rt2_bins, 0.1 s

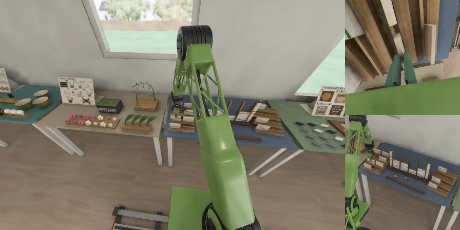R 786 254 818, 0 0 -100, -100 0 0, 10. Base. Camera 21 204 1588, 71 8 -70, 11 -99 0

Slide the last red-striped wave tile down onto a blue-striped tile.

0 129 129 133 128 128 128 239 128 128 128
